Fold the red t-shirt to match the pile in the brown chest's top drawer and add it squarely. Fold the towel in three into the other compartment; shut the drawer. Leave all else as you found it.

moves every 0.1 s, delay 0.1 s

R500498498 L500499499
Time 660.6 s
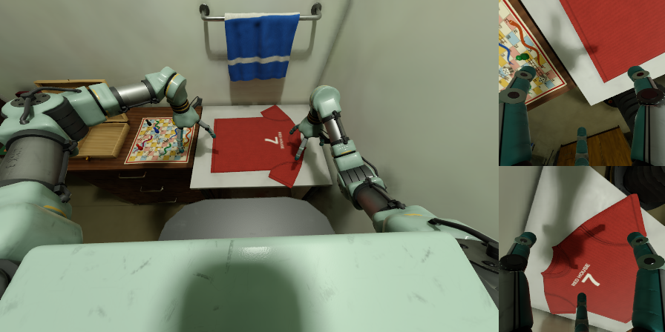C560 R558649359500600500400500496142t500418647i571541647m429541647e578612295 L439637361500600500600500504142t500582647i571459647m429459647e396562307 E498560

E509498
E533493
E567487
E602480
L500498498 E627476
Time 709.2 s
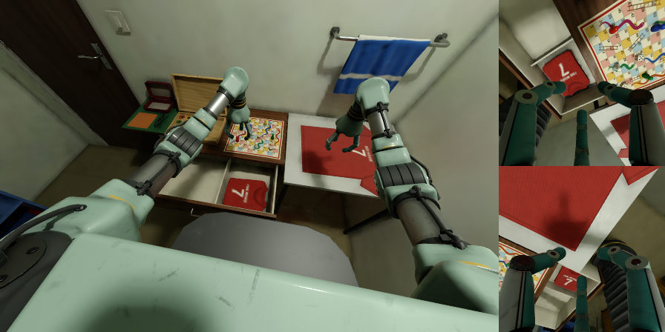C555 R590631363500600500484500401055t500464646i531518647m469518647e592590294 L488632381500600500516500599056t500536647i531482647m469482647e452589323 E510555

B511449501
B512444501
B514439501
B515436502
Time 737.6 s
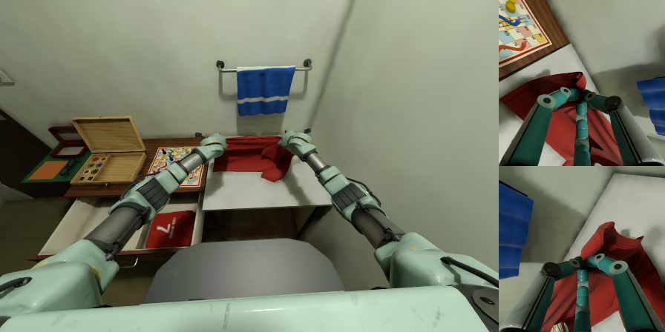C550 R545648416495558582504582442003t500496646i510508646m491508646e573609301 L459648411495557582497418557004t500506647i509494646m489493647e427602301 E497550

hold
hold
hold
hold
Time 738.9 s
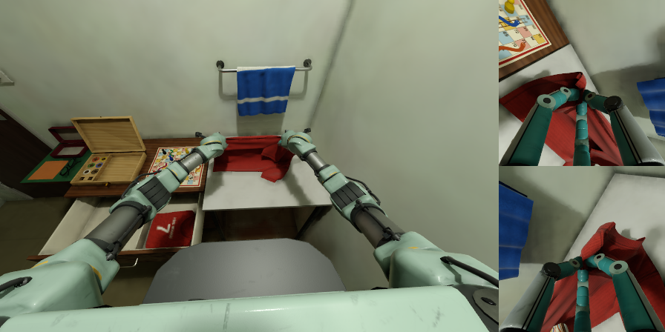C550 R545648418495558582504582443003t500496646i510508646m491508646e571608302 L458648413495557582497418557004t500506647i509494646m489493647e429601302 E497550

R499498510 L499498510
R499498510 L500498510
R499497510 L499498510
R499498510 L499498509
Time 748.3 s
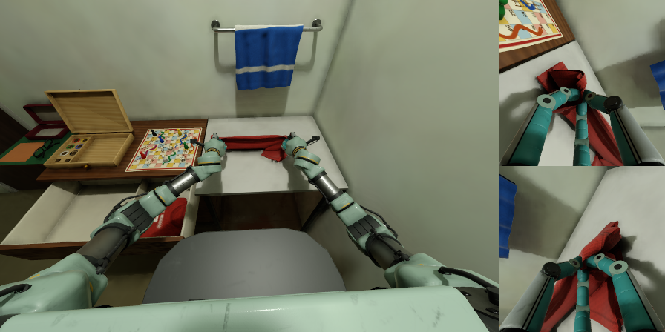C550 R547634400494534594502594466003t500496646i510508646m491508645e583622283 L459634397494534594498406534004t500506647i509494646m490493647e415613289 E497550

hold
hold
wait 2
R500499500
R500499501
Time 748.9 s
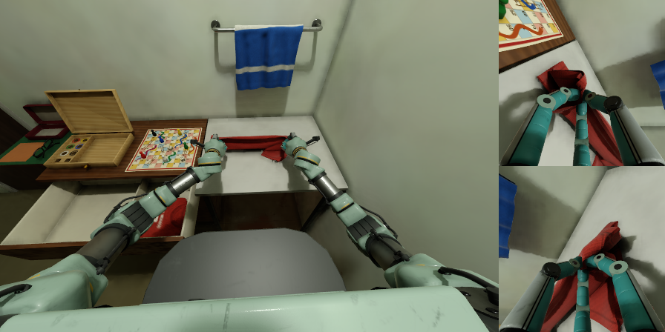C550 R547635400494534594502594466003t500496646i510508646m491508645e583622282 L460635397494534594498406534004t500506647i509494646m490493647e416613289 E497550

R500499502
R500499501
hold
hold
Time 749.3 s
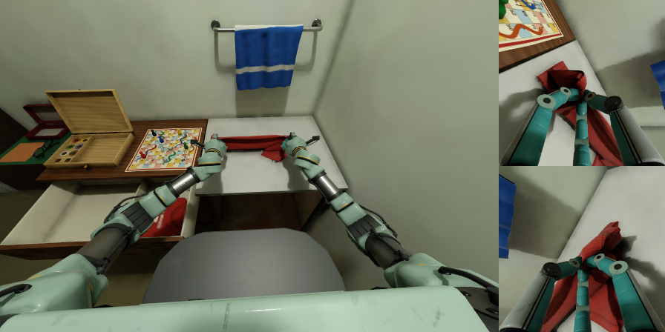C550 R547635401494534594502594467003t500496646i510508646m491508645e583622283 L460635397494534594498406534004t500506647i509494646m490493647e416613289 E497550

hold
R500501497 L500501497
R500504495 L500504496
R500506493 L500506494
R500506492500501500500 L500507493
R501507492 L500507493
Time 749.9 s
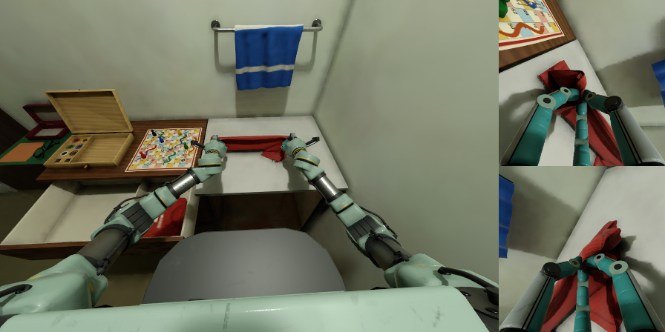C550 R547636400494534594502594466003t500496646i510508646m491508645e583623282 L460636396494534594498406534004t500506647i509494646m490493647e416614288 E497550

R500507492 L500508493
R500507492 L500508493501500501500
R500507492 L500508493
R500507492 L500508493
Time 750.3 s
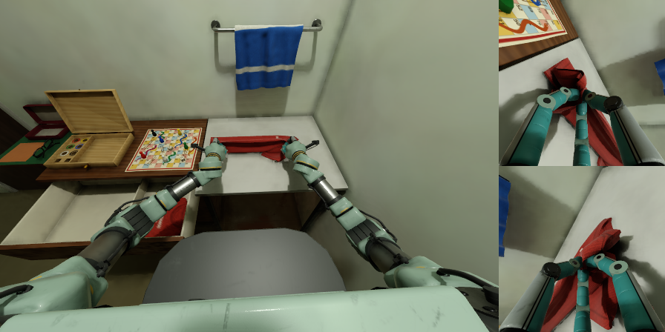C550 R547639397495534594502594466003t500496646i510508646m491508645e583625279 L460639394494534594498406534004t500506647i509494646m490493647e416616286 E497550

R500507492499500501500 L500507493
R500507492 L500508492
R500506492 L500507492
R501506491500500500500 L500506491
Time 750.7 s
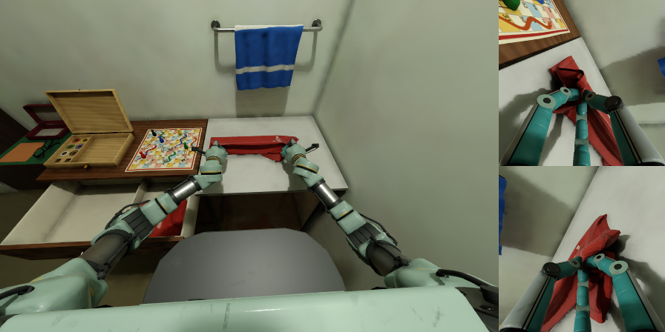C550 R547642395495535594502594466003t500496646i510508646m491508645e583626277 L460642392494534594499406534004t500506647i509494646m490493647e416617285 E497550

R501504489 L500504491
R501503488 L500503490
R501502488 L500502489
R500502488 L500502488
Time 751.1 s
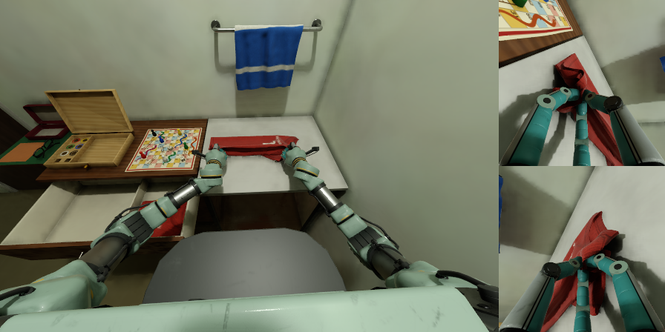C550 R547643392495535594502594466003t500496646i510508646m491508645e584627275 L460643390494534594499406534004t500506647i509494646m490493647e415619283 E497550

R500502488 L500501488
R500502488 L500501489
R500501488 L500501489
R500502488 L500502489
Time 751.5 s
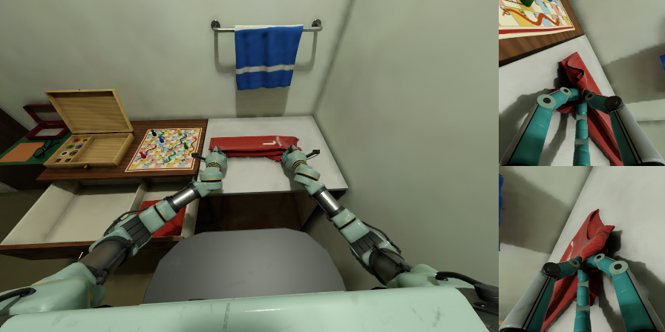C550 R547644389495534594502594466003t500496646i510508646m491508645e585628272 L460644387494534594499406534004t500506647i509494646m490493647e414620281 E497550

R501502488 L500502489
R501501489 L501502489
R501501488 L500502489
R500501488 L501502488
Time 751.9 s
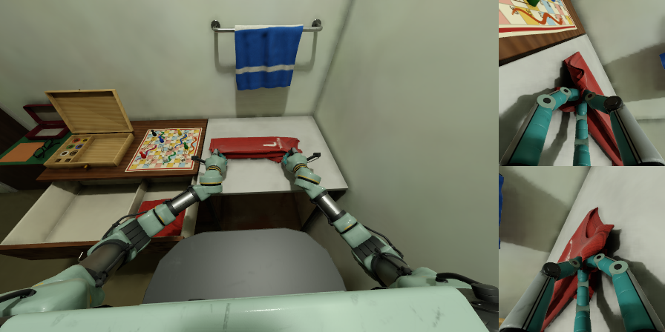C550 R547645386495534594502594466003t500496646i510508646m491508645e586629269 L460645383494534594499406534004t500506647i509494646m490493647e413621278 E497550

R500501488 L500501488
R500500488 L501500489
R501501488 L500500489
R501500488 L500500489
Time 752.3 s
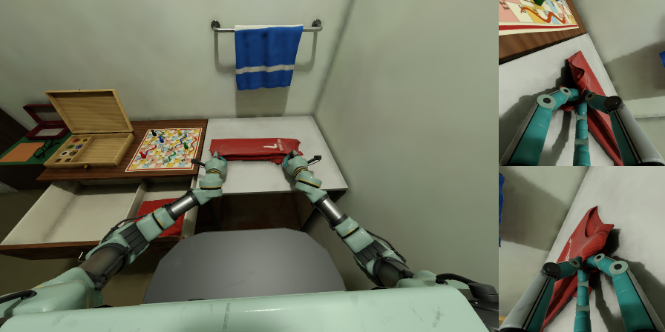C550 R548646382495535594502594465003t500496646i510508646m491508645e586630266 L461646380494534594499406534004t500506647i509494646m490493647e413623276 E497550

R501500489 L500500489
R500500488e499504491 L500500489
R500500489e498504491 L500500490
R500499491 L500500492
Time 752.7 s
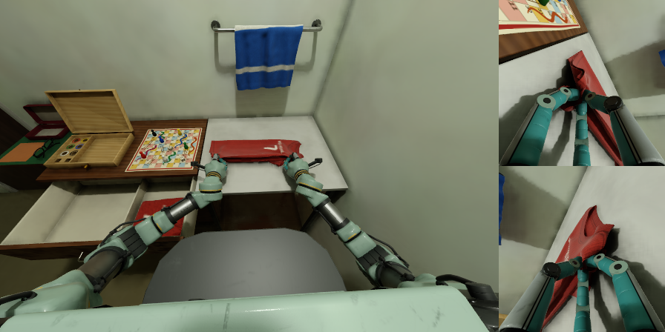C550 R548647379495535594502594465003t500496646i510508646m491508645e587631263 L461647377494534594499406534004t500506647i509494646m490493647e412624274 E497550

hold
hold
hold
hold
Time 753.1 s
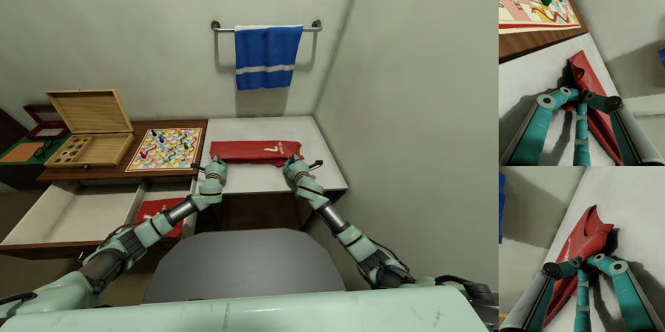C550 R548647378495535594502594466003t500496646i510508646m491508645e587632262 L461647376494534594499406534004t500506647i509494646m490493647e412624274 E497550

R500495501 L500495500
R499491503 L500491502499500499500
R499488505499500500500 L499488503
R499487505 L499487504498501499500
R500487505 L499487504
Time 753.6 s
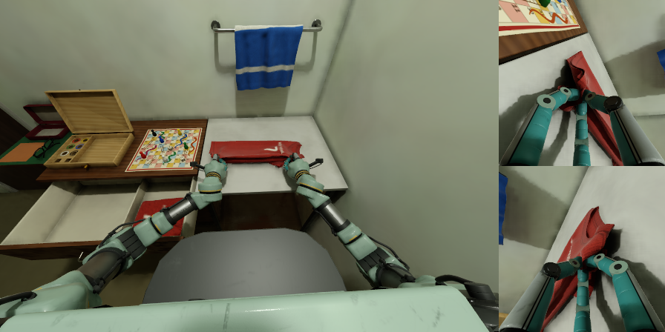C550 R548645379495535593502594465003t500496646i510508646m491508645e587631264 L461645377495535594498406535004t500506647i509494646m490493647e411623275 E497550

R500486505499500499500 L499486504
R500486506 L500486504499500500500
R499487506498500500500 L500487503498500500500
R499487506 L500487504
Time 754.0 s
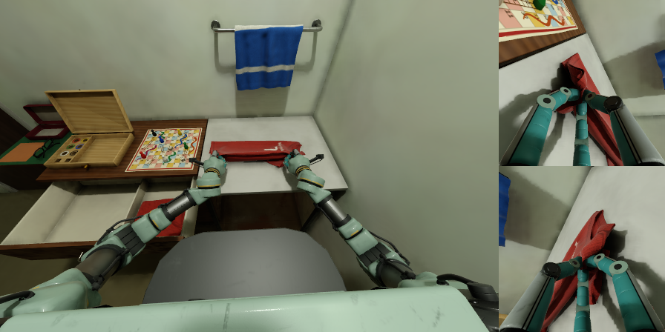C550 R548641381495536593502593464003t500496646i510508646m491508645e588629267 L461641378495536593498407536004t500506647i509494646m490493647e411622277 E497550

R499486506 L500487504498500499500
R499485508499500500500 L499486507
R499484511498500499500 L499484510498500500500
R499483513 L499484512498500500500
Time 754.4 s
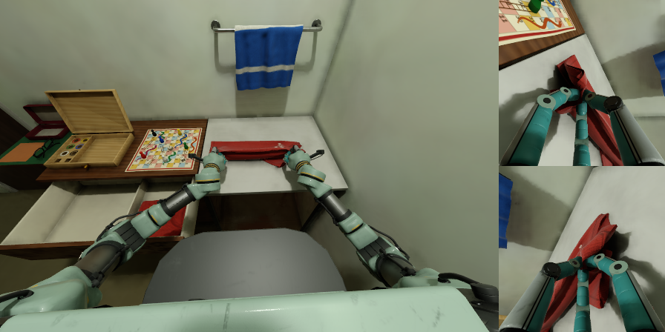C550 R547637384495538592502593462003t500496646i510508646m491508645e588627271 L461637380495538592498408538004t500506647i509494646m490493647e411620279 E497550

R499484514498500499500 L499483514498500500500
R499484515498500500500 L499483514498500500500
R499483515497500500500 L499483513498500500500
R499483515 L499483513498500500500
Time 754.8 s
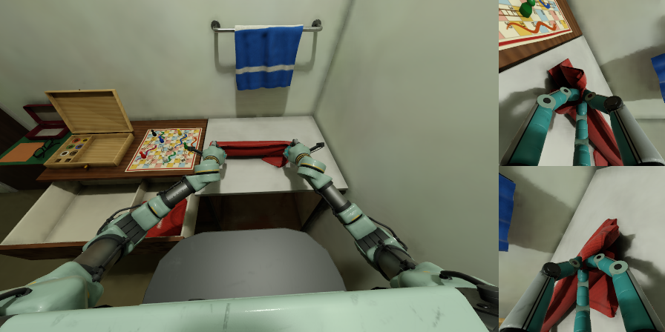C550 R547633388495540591502592460003t500496646i510508646m491508645e588624276 L460633385495540591498408540004t500506647i509494646m490493647e412617283 E497550

R499482515498500500500 L499484513498500500500
R499483515498500500500 L498483514498500499500
R499483515497500500500 L498484514497500499500
R499483515 L499483514
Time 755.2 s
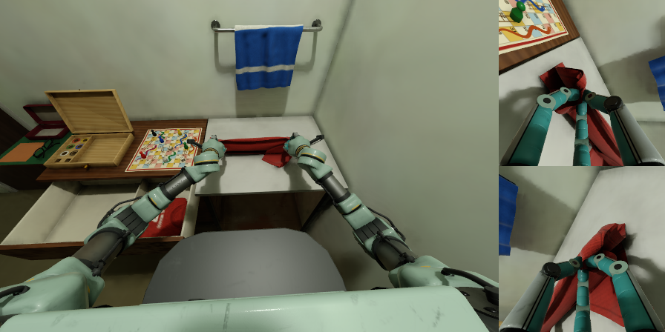C550 R547628393495542590502591458003t500496646i510508646m491508645e587621282 L460628389495542590497409542004t500506647i509494646m490493647e412613287 E497550

R499483515498500500500 L499483514497500500500
R499484515498500500500 L499483514
R499483515498500500500e492488519 L499483514498500500500
R499483515497500500500e492488519 L499483514498500500500
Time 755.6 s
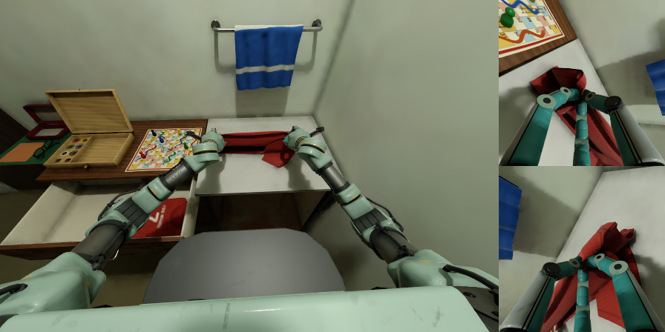C550 R547624398495544589502590456003t500496646i510508646m491508645e585617288 L460624394495545589497411545004t500506647i509494646m490493647e414609292 E497550

R499483514 L498483513498500500500
R499482515498500500500 L499483513497500500500
R499483514498500499500 L499483513
R498482515498500499500 L499483514498500500500
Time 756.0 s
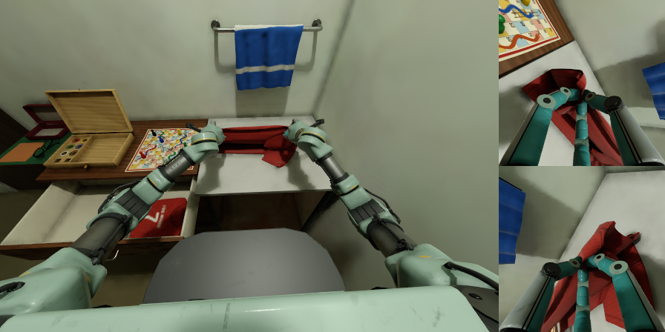C550 R547619403495547588502588453003t500496646i510508646m491508645e584613293 L460619398495547588497412547004t500506647i509494646m490493647e415605296 E497550

R499483515497500500500 L499483514498500500500
R499483515 L498483514498500500500
R499483515498500500500 L498483513498500499500
R498485514498500500500 L498485514498500500500
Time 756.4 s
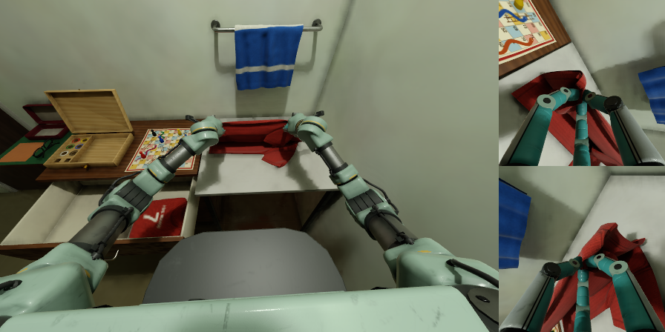C550 R546614408495549587502587451003t500496646i510508646m491508645e582609298 L459615403495549587497413549004t500506647i509494646m490493647e416601300 E497550

R499488515 L499488514498500500500
R499490515 L499490515
R499491515499500500500 L499491515499500500500
R499491515 L499491516499500500500
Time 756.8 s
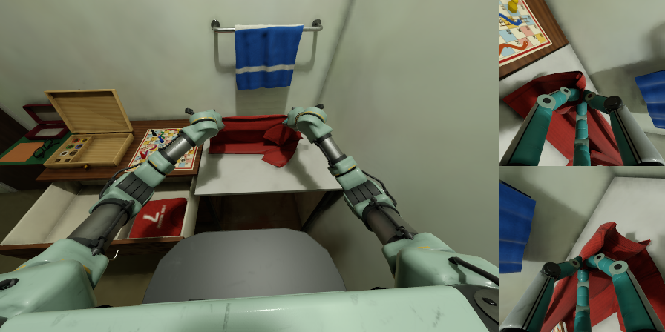C550 R546612413495551586503586449003t500496646i510508646m491508645e580605302 L459612407495551586497414551004t500506647i509494646m490493647e418596303 E497550

R499491515499500500500 L499491515499500499500
R499491515498500500500 L499491515
R498491516 L499492515499500500500
R498491516 L499491516499500500500
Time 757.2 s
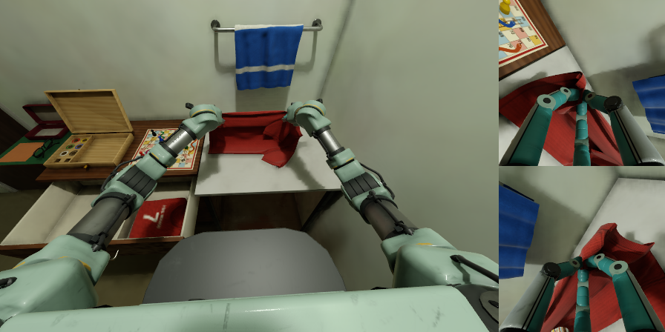C550 R546610418495552585503585448003t500496646i510508646m491508645e577600306 L459610413496552585497415552004t500506647i509494646m490493647e421592306 E497550

R499491515499500499500 L498492515
R500493510 L498493510499500500500
R500495505 L499496505
hold
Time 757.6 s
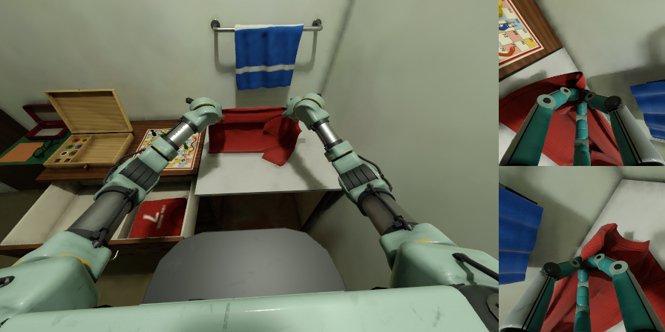C550 R546608422496553585503585447003t500496646i509508646m491508646e575596309 L458608417496553585497415553004t500506647i509494646m490493647e423589308 E497550

hold
hold
hold
hold
hold
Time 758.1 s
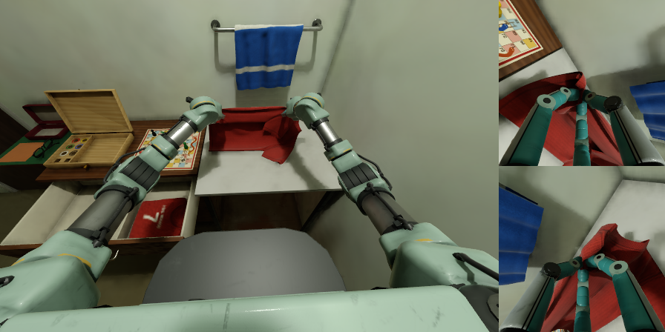C550 R545608422496553585503585447003t500496646i509508646m491508646e575596309 L459608417495553585497415553004t500506647i509494646m490493647e423589308 E497550

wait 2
R500499494 L500499495
R500499490501500501500 L500499493501500500500
R500500486 L500500491
R500500485e503511492 L500500490
R501500484501500500500e503511492 L500500489501500500500
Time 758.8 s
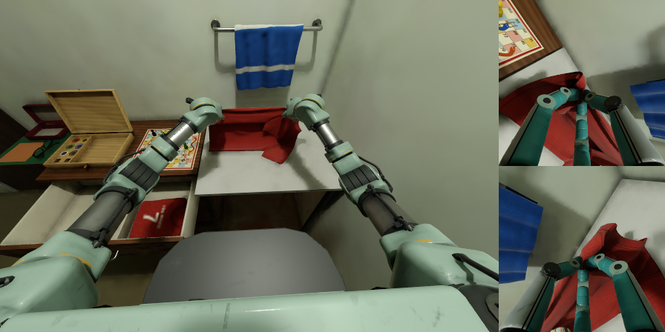C550 R545608419495552585503585448003t500496646i509508646m491508645e577599307 L459608415495553585497415553004t500506647i509494646m490493647e422590307 E497550

R501500484 L500501489501500500500
R501501484501500500500 L500501489
R500500484 L500500490501500500500
R500500485501499500500 L500500490502500500500
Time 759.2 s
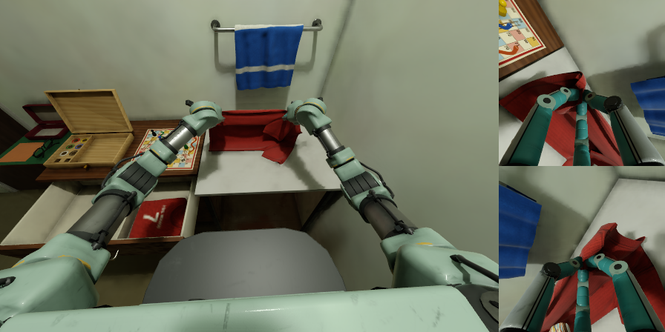C550 R546609415495552585503586448003t500496646i509508646m491508645e578602305 L459609413496552585497415552004t500506647i509494646m490493647e421592306 E497550

R500500485501500500500 L500500490
R501500485502500500500 L500500490
R501501484 L500500490501499500500
R501503485 L500502489
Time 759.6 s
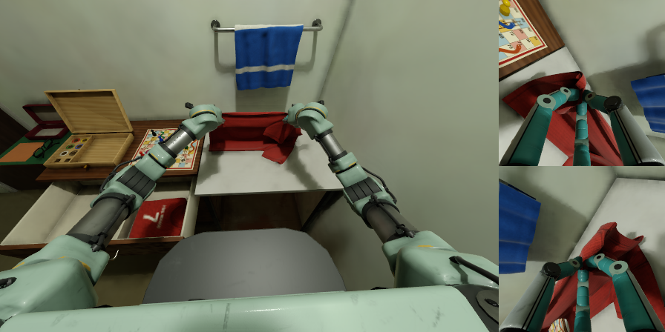C550 R546609411495551586503586449003t500496646i509508646m491508645e581605302 L459610410495551586497414551004t500506647i509494646m490493647e419594304 E497550

R500505487501500500500 L500505489502500500500
R500507488502500500500 L500507489502500500500
R500507489 L500509489502500500500
R500509488502500500500 L500508489502500500500
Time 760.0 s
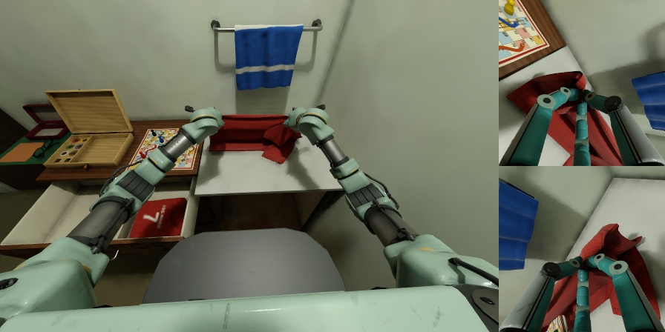C550 R546611407495549587503587451003t500496646i509508646m491508645e582608299 L459611407495549587497413549004t500506647i509494646m490493647e418597302 E497550

R501508488 L501509489
R500509488502500500500 L501509489502500500500
R500508489 L501508489
R500508489502500500500 L500509489502500500500
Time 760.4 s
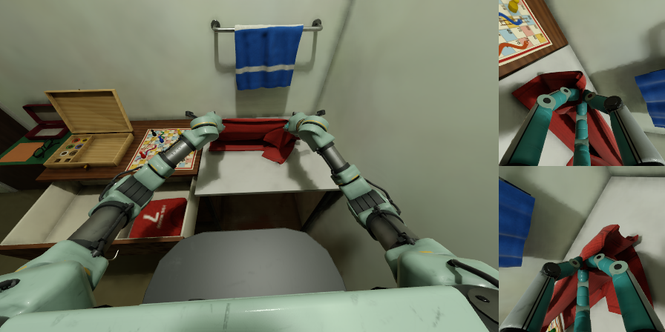C550 R546614404495548588502588452003t500496646i509508646m491508645e584611295 L459614404495548588497412548004t500506647i509494646m490493647e417600300 E497550

R500508489 L500508489
R500508489502500500500 L500508489502500500500
R500508489 L500508489
R501509488502500501500e500510489 L500509489502500500500
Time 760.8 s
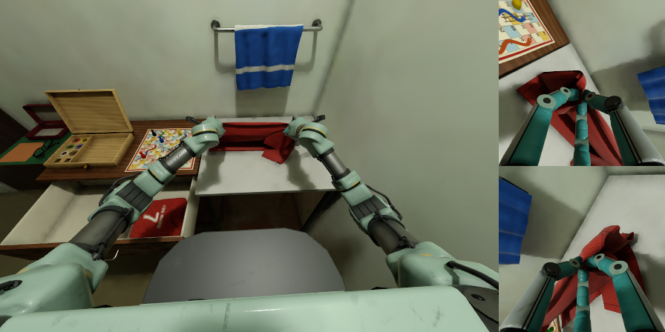C550 R546617401495546588503589454003t500496646i509508646m491508645e585613292 L459617401495546588497411546004t500506647i509494646m490493647e416603297 E497550

R501508488 L500508490
R501509488502500500500 L500509490502500500500
R500508489502500500500 L500508489502500500500
R500509489502500500500 L500508489
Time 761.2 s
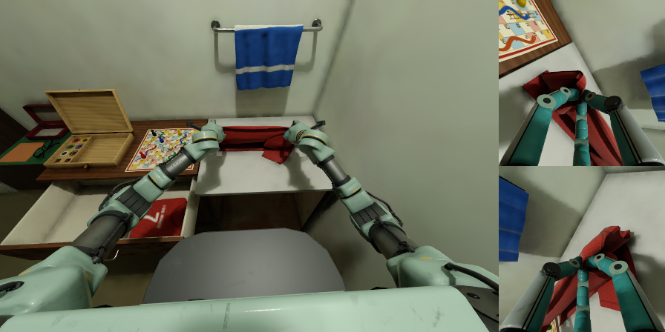C550 R547620398495545589502589455003t500496646i509508646m491508645e586617288 L460620399495545589497411545004t500506647i509494646m490493647e415606295 E497550

R500508489502500500500 L500509489502500500500
R500508488502500500500 L500509489
R500508489 L500508490502500500500
R500505492 L500505492
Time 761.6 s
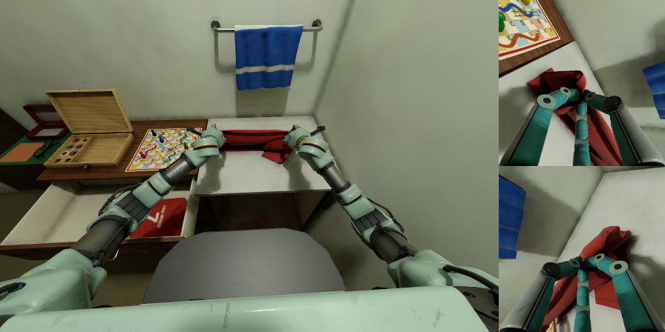C550 R547623395494543590502590457003t500496646i509508646m491508645e587619285 L460624396495543590497410543004t500506647i509494646m490493647e414609292 E497550

L500502495
R500500497
hold
hold
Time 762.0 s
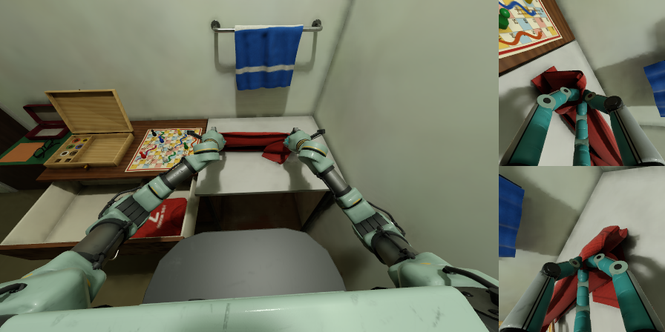C550 R547625394494543590502590457003t500496646i509508646m491508645e587620284 L460625395495542590497409542004t500506647i509494646m490493647e414610292 E497550

hold
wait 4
R500501496501500500500 L500502496501500500500
R500504493 L500505493
R500507490502500500500 L500508490
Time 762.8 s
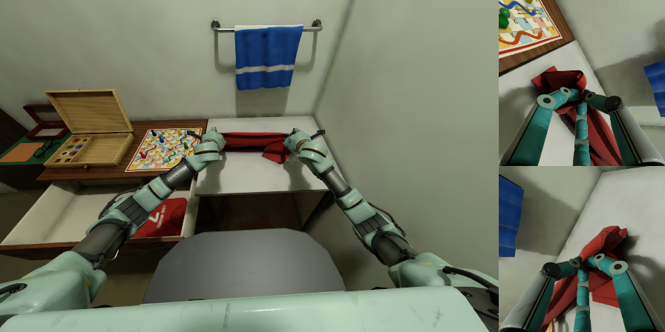C550 R547625393494542590502591458003t500496646i509508646m491508645e587620283 L460626394495542591497409542004t500506647i509494646m490493647e414610291 E497550

R501508489 L500508489502500501500
R500509489502500500500 L500509488
R501509489 L500509488502500500500
R500509489502500500500 L500510488502500500500
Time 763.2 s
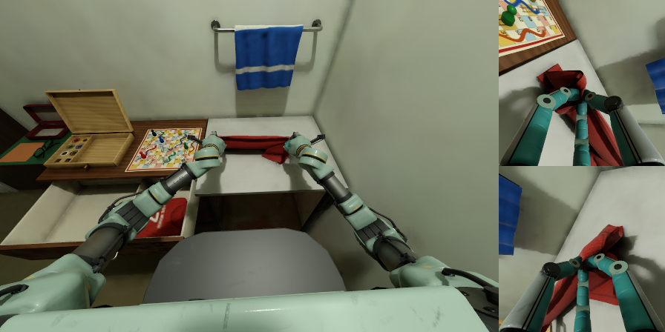C550 R547629390494541591502591459003t500496646i509508646m491508645e588622279 L460629391495541591498409541004t500506647i509494646m490493647e413613288 E497550

R501509489 L500509489
R501509489502500500500 L501509489
R501509489 L501509489502500500500
R500509489502500500500 L501509489
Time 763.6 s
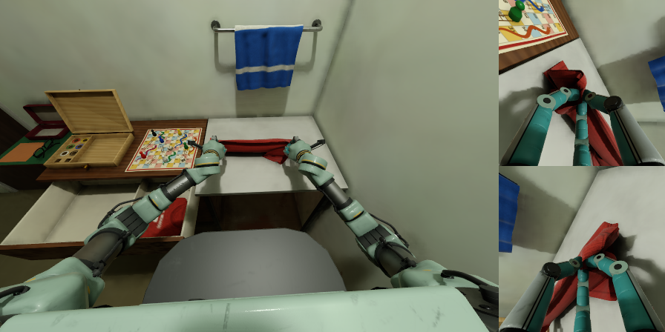C550 R547632387494539592502592461003t500496646i509508646m491508645e589624276 L460632388495539592498408539004t500506647i509494646m490493647e412615285 E497550

R500509489 L500509489
R500509489502500500500 L500509488502500500500
R501509489 L500509488
R501509489502500500500 L500509488
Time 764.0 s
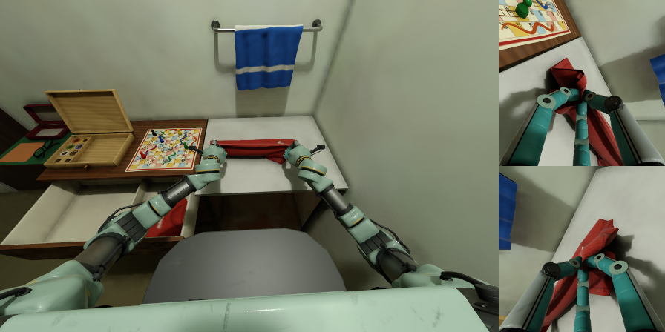C550 R547635384494538592502593462003t500496646i509508646m491508645e589626272 L460635385495538592498407538004t500506647i509494646m490493647e412618282 E497550

R501509489e498507488 L500509489502500500500
R501509489502500500500 L500509489
R500509489 L500509489
R500509489502500499500 L500509488502500501500
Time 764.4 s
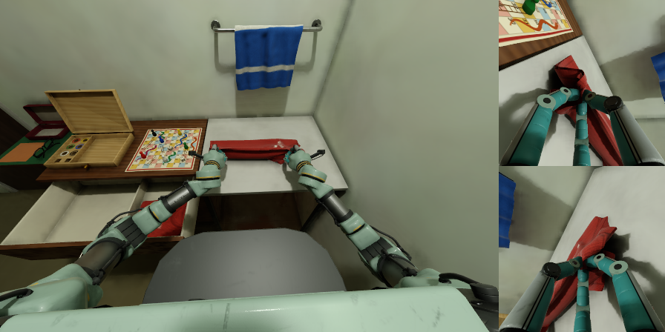C550 R548638381494536593502593464003t500496646i509508646m491508645e589628268 L461638382495536593498407536004t500506647i509494646m490493647e411620280 E497550

R500509489 L500509489
R501509489502500500500 L500509489
R501509489 L500509489502500500500
R501508489 L501508489
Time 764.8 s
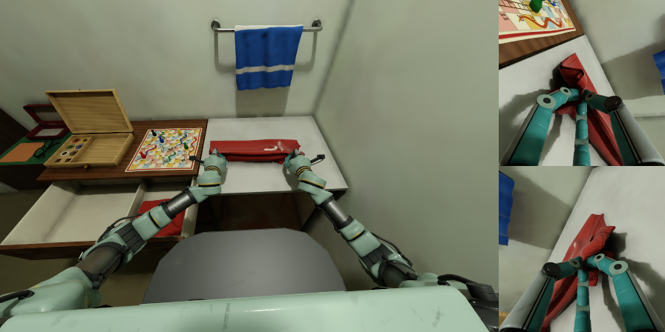C550 R548641378494535594502594465003t500496646i509508646m491508645e589630264 L461641378495535594498406535004t500506647i509494646m490493647e411622277 E497550

R500506490501500500500 L501506489
R500504490 L501505489
R500504490 L500504489
R500503490 L500504489
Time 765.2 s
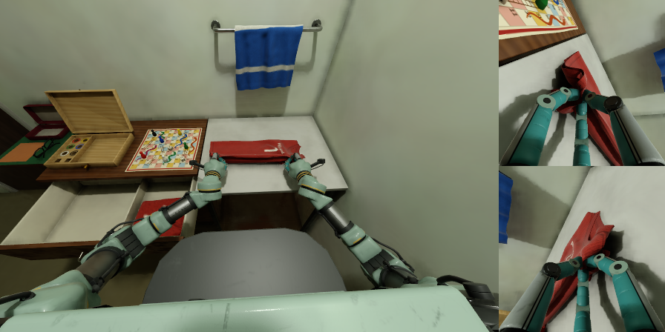C550 R548643375494534594502594466003t500496646i509508646m491508645e589631261 L461643375495534594498406534004t500506647i509494646m490493647e411623274 E497550

R501504490 L500504489
R501504490 L500504489
R501504490 L500503489
R500504490 L500503489
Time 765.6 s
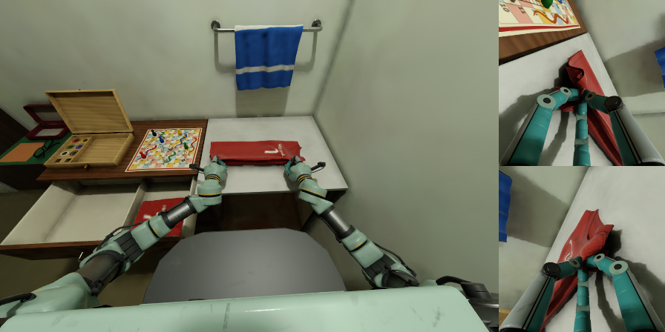C550 R548645373494534594502594466003t500496646i509508646m491508645e590632258 L461645372495534594498406534004t500506647i509494646m490493647e410625272 E497550

R500504490 L500504489
R500504490 L500504489
R500503491 L500504489
R501502493 L500502492
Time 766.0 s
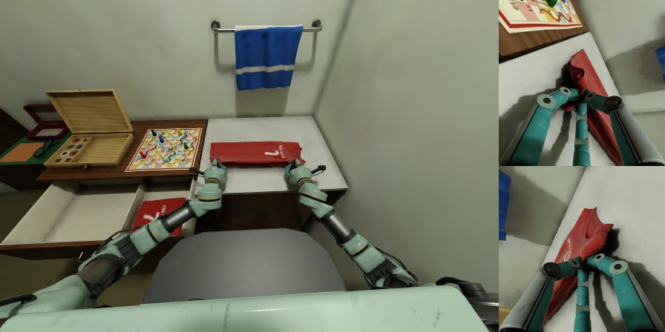C550 R548647370494534594502594466003t500496646i509508646m491508645e590632256 L461647369495534594498406534004t500506647i509494646m490493647e410626270 E497550

hold
hold
hold
hold
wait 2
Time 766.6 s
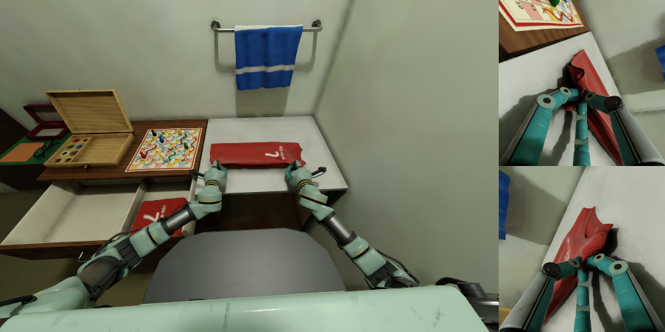C550 R549647369494534594502594466003t500496646i509508646m491508645e590632255 L461647368495534594498406534004t500506647i509494646m490493647e410626269 E497550

Rt500532474i464476464m534478466 Lt500466473i463523463m538523462
Rt500519484i474482477m524483479 Lt500478483i473516477m528517476
Rt500495496i496495494m503495495 Lt500503495i496503494m505504493
Rt500480500i511504500m488504501 Lt500518499i512494500m489494499
Rt500479501i514507501m486507502 Lt500520500i514492501m487492501
Rt500482502i515509503m485509503 Lt500517502i514491503m486491503
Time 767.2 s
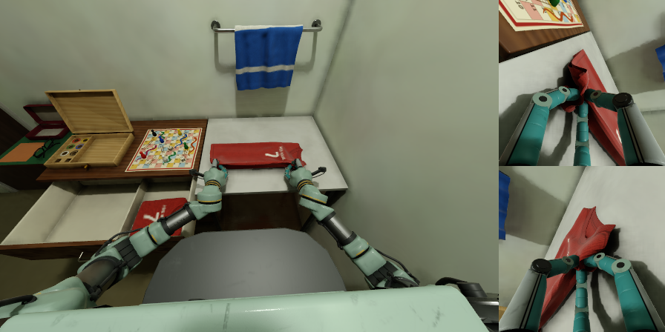C550 R549647369494534594502594466024t500479646i517510645m483510645e590632255 L461647368495534594498406534025t500521646i517490645m483490645e410626269 E497550

R499498499t500494501i507504501m494504501 Lt500506501i506496502m494496502
Ri501501500m499501500 Lt500500501m499499500
Rt500502500 Lt500498500i499501500
L500498498
